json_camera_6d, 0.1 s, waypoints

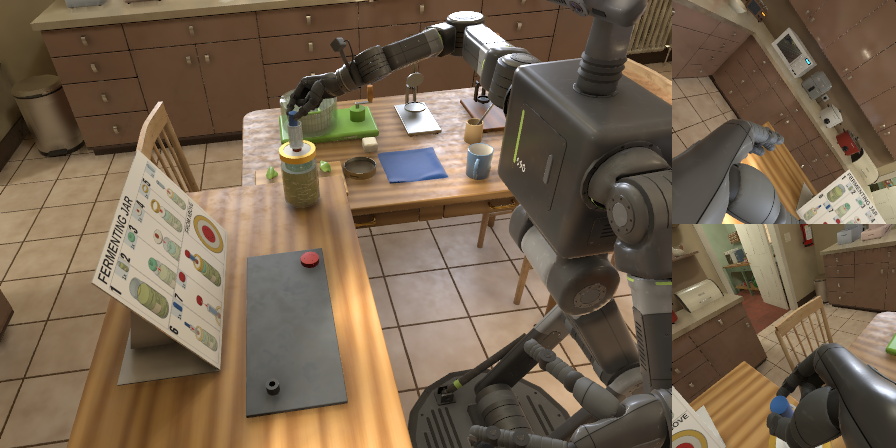R -103 -273 1261, -62 78 4, -58 -49 65, 9, tips 15 29 124, 16 60 125, 6 45 62, -10 43 56, -22 42 51. L 181 175 536, -74 -31 59, 62 -64 45, 96, tips 15 12 123, 21 -106 124, 4 -106 125, -13 -107 122, -28 -104 102. Base. Camera 1718, -5 -78 -62
{"right": {"position": [-0.103, -0.273, 1.261], "rotation": [-0.531, -0.379, -0.758, -0.576, -0.495, 0.651], "gripper": 0.009, "thumb": [0.015, 0.029, 0.124], "index": [0.016, 0.060, 0.125], "middle": [0.006, 0.045, 0.062], "ring": [-0.010, 0.043, 0.056], "little": [-0.022, 0.042, 0.051]}, "left": {"position": [0.181, 0.175, 0.536], "rotation": [-0.241, -0.705, -0.667, 0.623, -0.639, 0.451], "gripper": 0.096, "thumb": [0.015, 0.012, 0.123], "index": [0.021, -0.106, 0.124], "middle": [0.004, -0.106, 0.125], "ring": [-0.013, -0.107, 0.122], "little": [-0.028, -0.104, 0.102]}, "base": [0.000, 0.000, 0.000]}

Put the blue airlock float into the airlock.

{"right": {"position": [-0.103, -0.260, 1.270], "rotation": [-0.530, -0.380, -0.758, -0.576, -0.495, 0.651], "gripper": 0.000, "thumb": [0.016, 0.039, 0.121], "index": [0.017, 0.052, 0.123], "middle": [0.006, 0.045, 0.062], "ring": [-0.010, 0.043, 0.056], "little": [-0.021, 0.042, 0.051]}, "left": {"position": [0.180, 0.175, 0.536], "rotation": [-0.241, -0.705, -0.667, 0.623, -0.640, 0.450], "gripper": 0.096, "thumb": [0.015, 0.012, 0.123], "index": [0.021, -0.106, 0.124], "middle": [0.004, -0.106, 0.125], "ring": [-0.013, -0.107, 0.122], "little": [-0.028, -0.104, 0.102]}, "base": [0.000, -0.001, 0.000]}
